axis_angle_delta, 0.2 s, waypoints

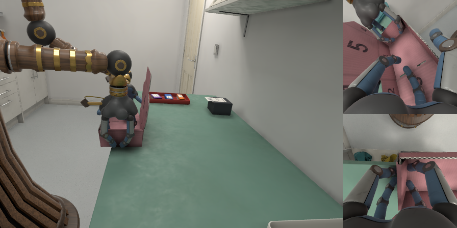R 513 -113 886, 0 2 -100, 68 73 1, 43, tips 0 -22 179, 39 1 179, 0 40 179, -21 0 179. L 518 98 917, 8 -90 -42, -100 -8 0, 176, tips 0 109 178, 8 0 178, 11 -87 180, -32 -5 178. Base. Camera 586 -800 1266, 15 92 -36, 99 -13 9

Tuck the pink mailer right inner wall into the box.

right position: 0.1 -0.1 -0.1; rotation: -0.92 -0.39 -0.02 0.4; gripper: 3.8; thumb: 0.0 0.5 -0.1; index: -0.1 -0.1 -0.1; middle: 0.0 0.0 0.0; ring: 0.4 0.0 0.0
left position: -0.1 -0.1 -0.7; rotation: -0.99 -0.02 -0.15 3.1; gripper: 16.2; thumb: 0.0 0.0 0.0; index: -0.1 0.0 -0.1; middle: 0.0 0.4 0.0; ring: -1.4 -0.4 0.2
base: 0.0 0.0 0.0
